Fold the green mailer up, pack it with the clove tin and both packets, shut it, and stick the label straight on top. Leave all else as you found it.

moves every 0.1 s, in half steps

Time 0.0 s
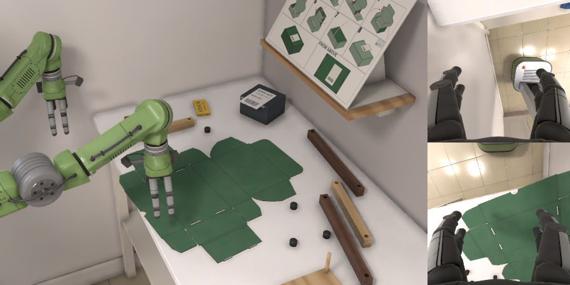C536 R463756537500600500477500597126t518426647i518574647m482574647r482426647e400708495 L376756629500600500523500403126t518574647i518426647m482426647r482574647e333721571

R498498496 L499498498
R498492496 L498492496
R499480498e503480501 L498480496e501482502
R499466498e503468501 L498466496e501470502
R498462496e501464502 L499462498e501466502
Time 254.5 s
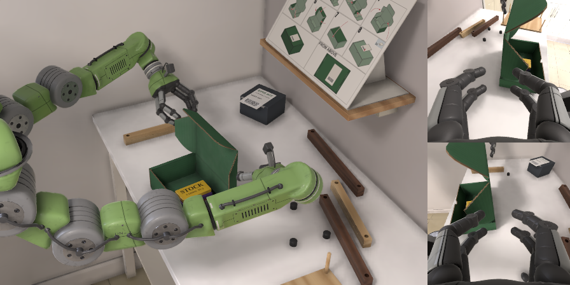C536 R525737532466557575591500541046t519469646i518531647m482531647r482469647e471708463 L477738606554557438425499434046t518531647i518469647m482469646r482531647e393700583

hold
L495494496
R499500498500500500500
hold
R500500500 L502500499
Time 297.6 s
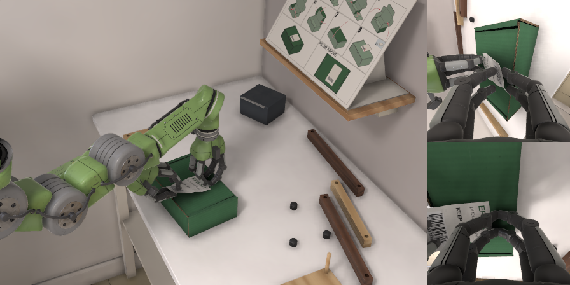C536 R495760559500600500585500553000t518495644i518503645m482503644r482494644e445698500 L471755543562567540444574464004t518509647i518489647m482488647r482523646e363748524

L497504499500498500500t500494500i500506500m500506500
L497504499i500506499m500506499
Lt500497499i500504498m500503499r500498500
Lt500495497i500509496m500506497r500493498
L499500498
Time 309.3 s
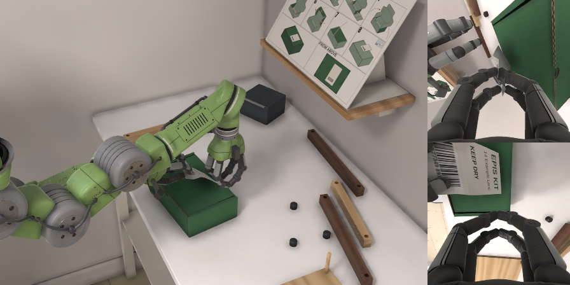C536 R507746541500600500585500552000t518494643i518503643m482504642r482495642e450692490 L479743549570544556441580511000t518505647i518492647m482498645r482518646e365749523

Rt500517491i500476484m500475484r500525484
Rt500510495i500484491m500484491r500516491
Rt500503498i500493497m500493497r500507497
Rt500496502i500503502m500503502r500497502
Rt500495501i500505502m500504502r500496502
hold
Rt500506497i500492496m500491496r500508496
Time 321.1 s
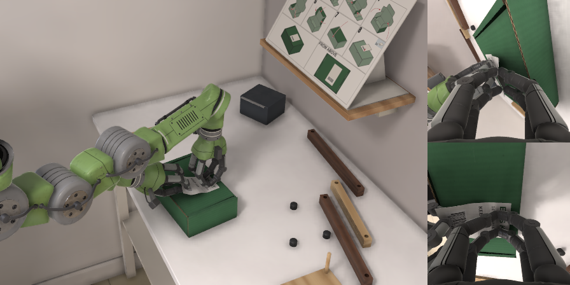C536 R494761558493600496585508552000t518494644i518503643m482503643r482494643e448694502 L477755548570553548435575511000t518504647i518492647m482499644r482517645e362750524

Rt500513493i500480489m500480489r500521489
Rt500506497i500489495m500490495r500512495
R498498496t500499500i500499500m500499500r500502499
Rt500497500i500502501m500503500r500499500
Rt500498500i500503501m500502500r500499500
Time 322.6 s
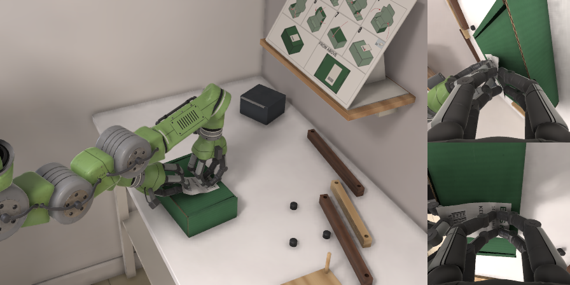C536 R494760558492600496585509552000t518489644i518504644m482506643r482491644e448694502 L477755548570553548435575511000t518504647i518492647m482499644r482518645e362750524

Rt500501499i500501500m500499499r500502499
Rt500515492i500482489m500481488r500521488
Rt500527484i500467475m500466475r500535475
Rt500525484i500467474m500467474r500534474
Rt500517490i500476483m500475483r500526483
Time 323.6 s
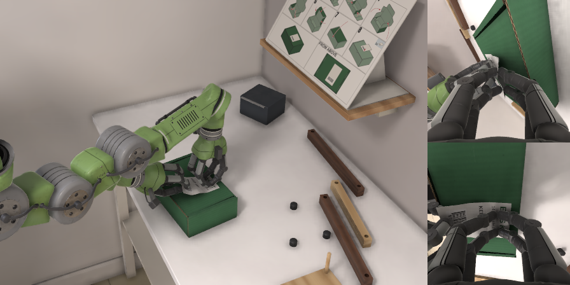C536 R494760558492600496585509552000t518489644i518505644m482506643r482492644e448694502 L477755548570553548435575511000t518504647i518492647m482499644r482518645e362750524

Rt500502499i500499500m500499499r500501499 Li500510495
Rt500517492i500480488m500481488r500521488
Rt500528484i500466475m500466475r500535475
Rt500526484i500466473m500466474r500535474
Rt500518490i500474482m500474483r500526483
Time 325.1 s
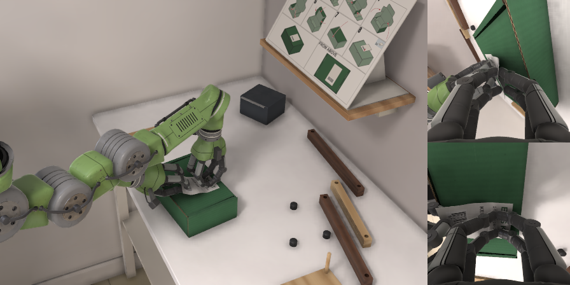C536 R494761558493600496585508552000t518492642i518502642m482503641r482494642e448696502 L477755548570553548435575511000t518504647i518492647m482499644r482517645e362751524

Rt500527484r500537474 Lt500499499i500503499r500499500
Ri500465474m500464475 L499496498t500501500i500499500r500501500
Rt501528484r500537474 Lt500501500i500499500m500498500r500502500
Rm500463474r500538474 L499494498t500502500i500498500m500497500r500503500
Ri500464473m500463473r500538473 Lt500502500i500497500m500496500r500503500
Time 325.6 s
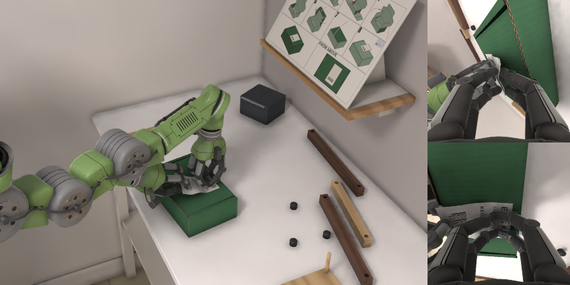C536 R494761558493600496585508552000t518493643i518502643m482503643r482494643e448696502 L477755548570553548435575511000t518507647i518491647m482498644r482519645e362751524

Rt500528483r500539472 L500494500t500507499i500493499m500492501r500507500
Ri500463472 Lt500515499i500489500m500485502r500515501
L497494499t500519498i500488499m500483502r500519500
Rt500529482i500462471m500462471r500540471 Lt500517498i500491500r500520500
L497498499t500512499m500492501r500514500
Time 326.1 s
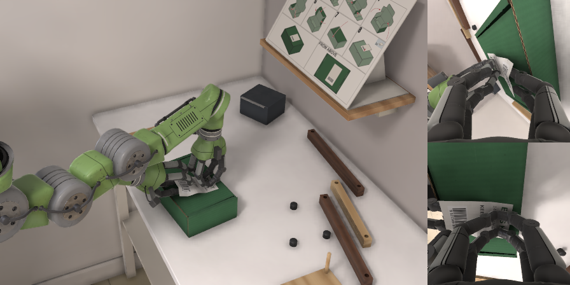C536 R494761558493600496585509552000t518494644i518503643m482503643r482494644e448696502 L478754548570553548436576511031t518525646i518479646m482481646r482537646e363750524

Lt500502499i500505499m500503500r500500499
Lt500483496i500523491m500522492r500474495
Lt500468490i500537481m500536482r500455486
Lt500467486i500538476m500538476r500452480
Lt500510505i500481507m500480507r500511504
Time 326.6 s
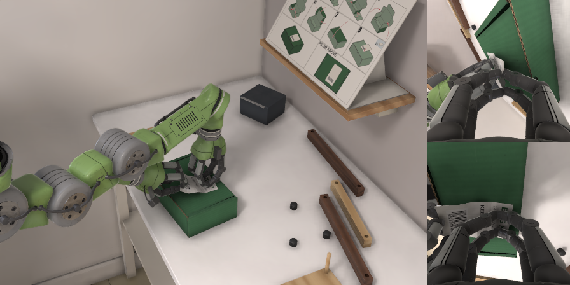C536 R494760558493600496585508552000t518494644i518503644m482503644r482494644e448696502 L477754548570553548435576511000t518509641i518498638m482504636r482515641e362750524

R498512496500496500500 L500500496t500505504i500497505m500491508r500500503
R496512497500492500500 L503500494t500497500i500508498m500501502r500489498
R498510496498492501500 L504502495t500493498i500513495m500512495r500485495
R498510496498492501500 L503500494t500497500i500505499m500506498r500493498
R496508497500490500500 L502500492t500502502i500499502m500496503r500501501
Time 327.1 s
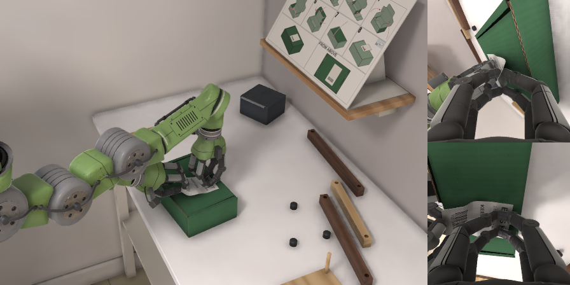C536 R494760558493600495582509556000t518494645i518503644m482503644r482494644e448695502 L478754547570553548435575511000t518510643i518496642m482501640r482514643e363750524

R496508497500490500500 L504498491t500503502i500498502m500493504r500502501
R496506497500492500500 L504498491t500504502i500496502m500494504r500503501
R496506497500492500500 L502500492t500504501m500496502r500503501
R496506497500494500500 Lt500504501m500497501r500503501
L501502497i500497501m500497501r500503501
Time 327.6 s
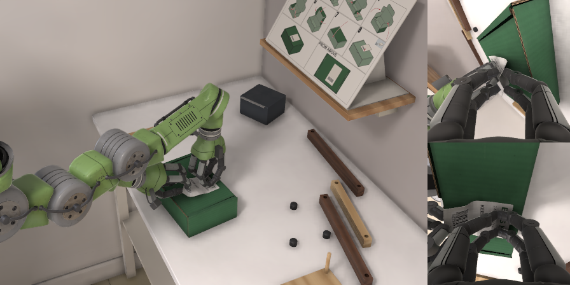C536 R494760558494600495578508562000t518494645i518503644m482503644r482494644e448696502 L478753546570553548435576511005t518513645i518492645m482494645r482517645e364750523

Lt501504501m500497501r500504501
hold
hold
R496508497500498500500 L499504498497498499500t500501500m500501500r500500501
L496502497t499499500i500501500m500501500r500499500
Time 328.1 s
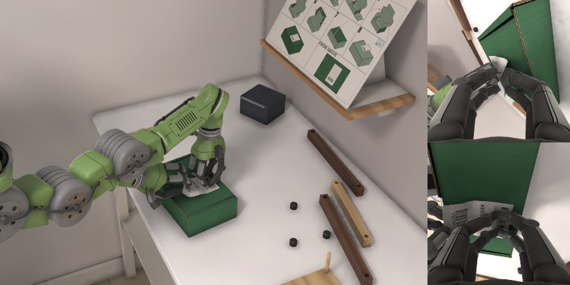C536 R494760558494600495577508563000t518494645i518503644m482503644r482494644e448696502 L478753546570553548436576510009t518515645i518490645m482491645r482519645e364750523

R496512497 L495502496497498499500t499500500i500499500m500499500r500501500
L495500496496498497500t500502500i500498500m500498500r500502500
R496516497500498500500 L495498498496498497500t500503500i500497500m500497500r500503500
L496498500496498497500t500505500i500494500m500494500r500505500
R496518497 L497498499t500506501i500488501m500487501r500509501
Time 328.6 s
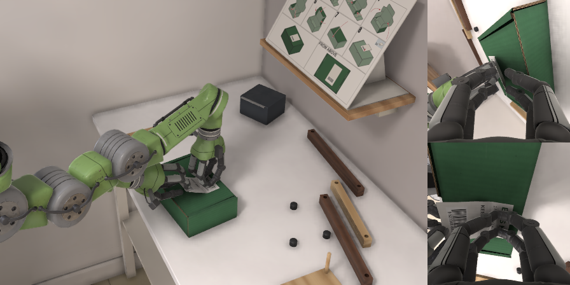C536 R494760558494600495577507564000t518494644i518503644m482503644r482494644e447697502 L477753545570553547437577507014t518518645i518488645m482489645r482521645e363750523

Lt500506501i500489501m500487501r500511501
Lr500510501
Li500496500r500509501
L497500504t501501501i500498500m500498500
R496514497 L491500500499498498500r500506501
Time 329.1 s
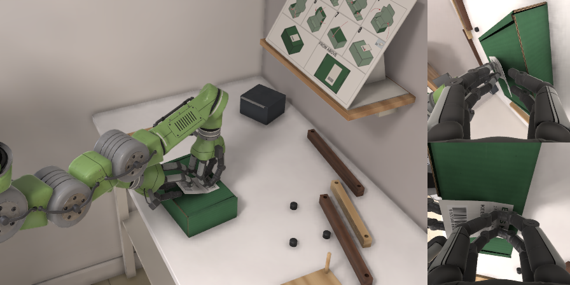C536 R494760558494600495577507564000t518494644i518503644m482503644r482494644e448696502 L477753544570553547437577507031t518524646i518476646m482476646r482532647e363750523

R496510497 L481500494495496496500r500499500
L470500486487492493500t500501500r500494500
R496508497 L462498484480488488500r500492500
L471498488485490490500r500492500
hold
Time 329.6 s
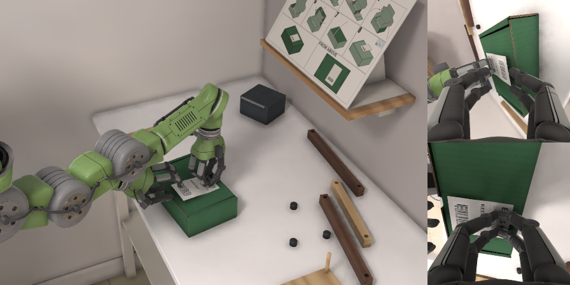C536 R494760558494600495577508564000t518494645i518503644m482503644r482494644e447696502 L470753542571553547443582494033t519525647i518476646m482476646r482528647e356751523

hold
hold
hold
hold
L502500499
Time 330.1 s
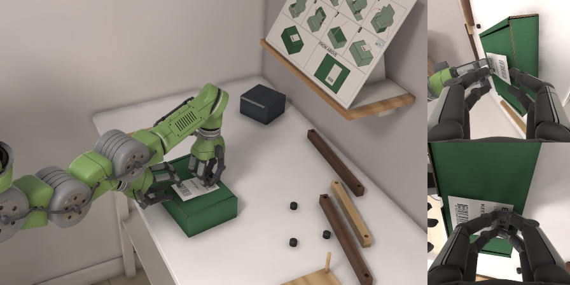C536 R494760558494600495577508564000t518494645i518503644m482503644r482494644e447697502 L470753542571553547443582494033t519525647i518476646m482476646r482525647e356751523

hold
hold
hold
R496504497 L475496520494498497500
R496500497 L450494542486496494500
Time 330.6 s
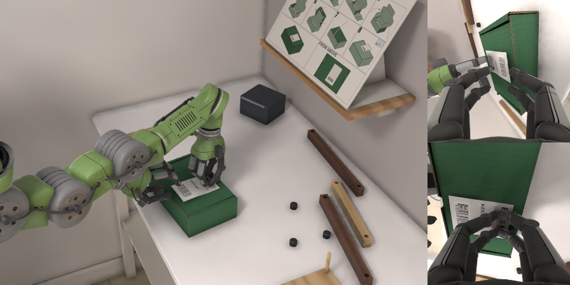C536 R494760558494600495577508564000t518494645i518503644m482503644r482494644e447696502 L467753545571553546444582491033t519525647i518476646m482476646r482525647e355751524

R496498497 L439490560483494493500
R496496497 L444486566484492495500
R496494497 L448480573482490500500
R495492496 L455476581482488505500
R485486488503508496500 L464474585480488506500
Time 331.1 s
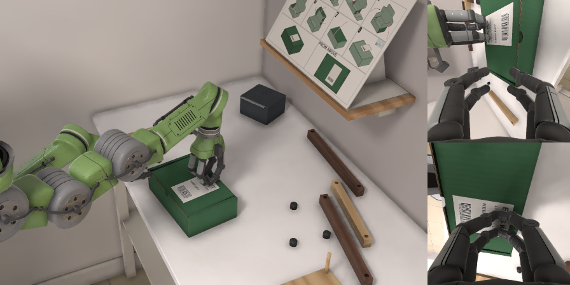C536 R493759557494600495577508563000t518494645i518503644m482503644r482494645e447696502 L454748564568560542446580473033t519525647i518476646m482476646r482525647e346750526

R469482480505516493500 L469474587481490508500
R458492472507518492500e457562462 L474472588486494512500
R459504474507518492500t500526484i500465474m500465474r500537473 L478470591490498515500
R474518480503512494500t500520489i500472482m500472482r500530481 L483470593491500516500
R491524491t500513493i500481489m500481489r500521488 L487474586492500515500
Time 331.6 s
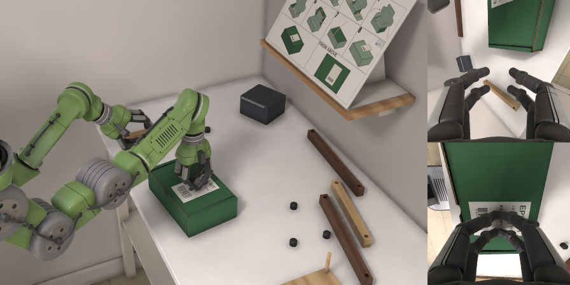C536 R486760553501600500585499553000t518493645i518503644m482503644r482494645e438709493 L448742587559572536439569462033t519525647i518476646m482476646r482525647e356743532

R499516498t500506496i500490495m500490495r500512494 L493482556
Rt500499499i500501500m500500499r500501499 L498492522500498504500
Rt500499500i500502501m500501500r500500499
Rt500511495i500485492m500484491r500516491 L500498496500500500500
Rt500522486i500469478m500468478r500532478
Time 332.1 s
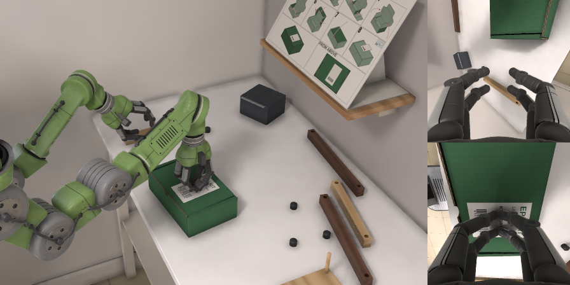C536 R486761553501600500585499553000t518493644i518503644m482504644r482493644e437710493 L448740592557574535437567461033t519525647i518476646m482476646r482525647e361740537

Rt500528481i500462469m500462469r500539469
R499502498t500528482i500463471m500462471r500539471 L499500498
R498488496
R492474493
R475476484i500463471r500539471
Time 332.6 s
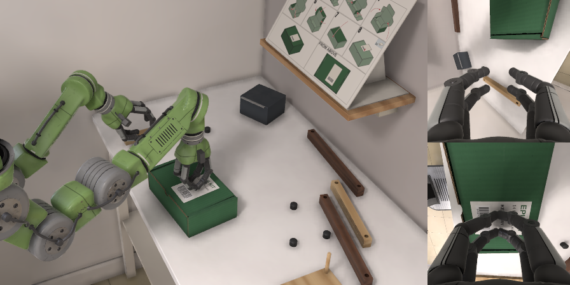C536 R485758552501600500585499553000t518494644i518503644m482503644r482494644e437709493 L448741592557574535437567461033t519525647i518476646m482476646r482525647e360740537

R459490474t501528483m500462471
R458504472i500462471
R469510480r500540471
R485518490t500525484i500465474m500465474r500536474
R496520497t500519488i500472481m500472481r500529481
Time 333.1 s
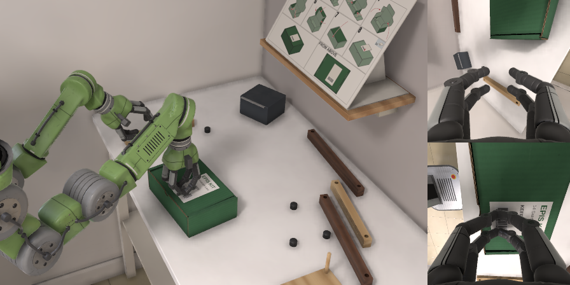C536 R478760548501600500585499553000t519494644i518503644m482503644r482494645e431713488 L448740592557574535437567461033t519525647i518476646m482476646r482525647e360740537

R502514499t500512493i500481489m500481489r500520488
Rt500505497i500490495m500490495r500511494
Rt500513493i500481489m500481489r500520488
R499498498t500524485i500467475m500467475r500535475
Rt500528481i500462469m500462469r500539469
Ri500463470m500462470r500539470
hold
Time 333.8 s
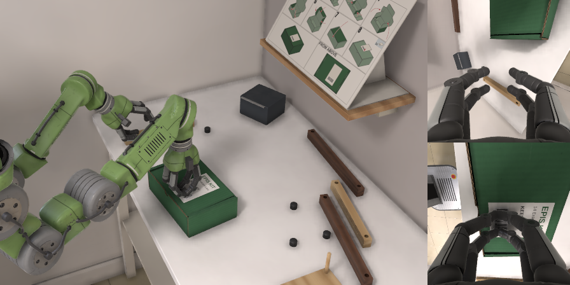C536 R478761548500600500585500553000t518494644i518503644m482503644r482494644e431713488 L448740592557574535437567461033t519525647i518476646m482476646r482525647e360740537

Ri500462471
Rt500528482
R498500496t500523485i500467476m500467476r500534476
R498502496t500517490i500475484m500475484r500526484
Rt500510495i500484491m500484491r500517491
R499500498t500517490i500475484m500475484r500526484
R498488496t500527482i500463470m500462470r500538470
R495474496r500539470
R496474497t500528482i500462470
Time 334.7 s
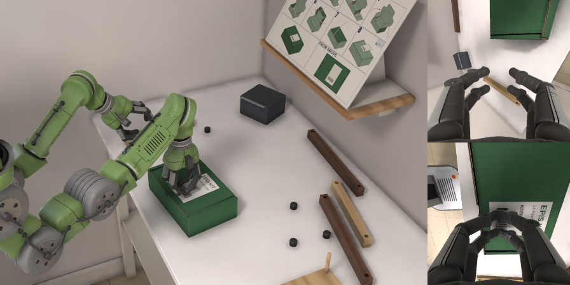C536 R478759548501600500585499553000t518494644i518503644m482503644r482494644e431712488 L448740592557574535437567461033t519525647i518476646m482476646r482525647e360740537

R496488497
hold
Rm500462471r500539470
Rt500528482i500461470m500461471r500540470
Rt500526483i500464472m500464472r500538472
Rt500520488i500471480m500471480r500530480
R501498497t500513492i500479487m500479487r500522487
Rt500507496i500488494m500489493r500513493
Rt500500499i500499500m500499499r500503499
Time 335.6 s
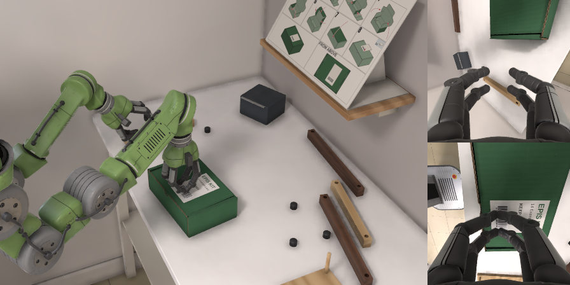C536 R478757548501600500585500553000t518493645i518503644m482504644r482494645e431711488 L448740592557574535437567461033t519525647i518476646m482476646r482525647e360740537

Rt500498500i500502501m500502500r500499500
hold
R504486491t500498500i500502500m500501500r500499500
R516454471t500494501i500508501m500507501r500493501
R529432448t500487502i500517502m500516502r500485502
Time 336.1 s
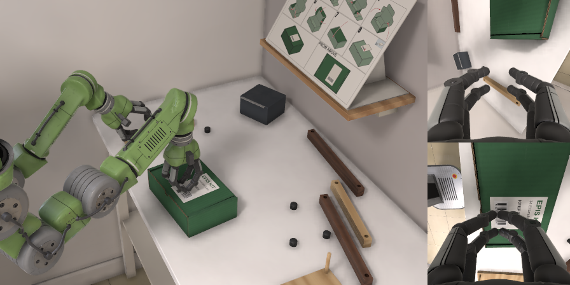C536 R479753545501600500585500553002t518489645i518507645m482508645r482491645e432709487 L448740592557574535437567461033t519525647i518476646m482476646r482525647e360740537

R539432429t500486501i500519501m500518501r500483501
R545448419i500514501m500513501
R550462415t500496500i500507500r500494500
R552470411i500502500m500502500r500499500
R552472411t500501500
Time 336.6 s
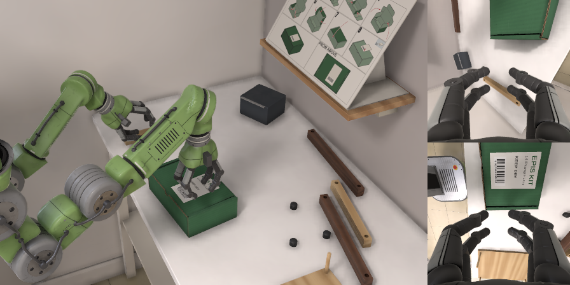C536 R491741526501600501585499553034t518475646i518525647m482525647r482475647e436702477 L448740592557574535437567461033t519525647i518476646m482476646r482525647e360740537

R544474425i500499500m500499500
R522486457t500501500r500501500
hold
Ri500499500
Rt500501500i500499500m500499500r500501500
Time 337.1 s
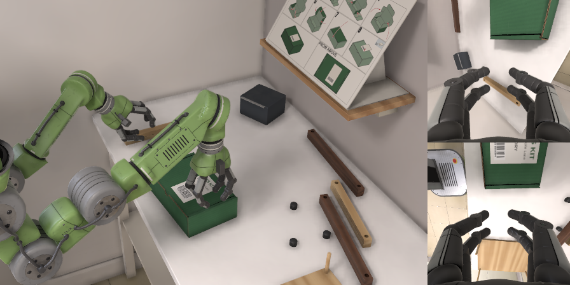C536 R498738515500600500585500553032t518476646i518524647m482524646r482476646e438700472 L448740592557574535437567461033t519525647i518476646m482476646r482525647e360740537

hold
R499498498
hold
hold
hold
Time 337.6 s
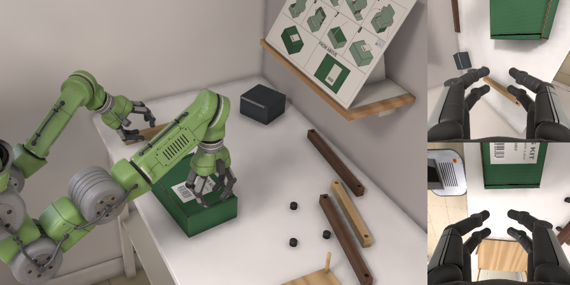C536 R498738516500600500585500553030t518477646i518523647m482523646r482477646e438700472 L448740592557574535437567461033t519525647i518476646m482476646r482525647e360740537

hold
hold
hold
hold
hold
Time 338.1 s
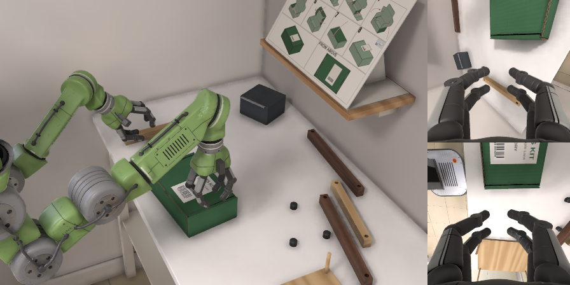C536 R498738516500600500585500553030t518477646i518523647m482523646r482477646e438700472 L448740592557574535437567461033t519525647i518476646m482476646r482525647e360740537

done
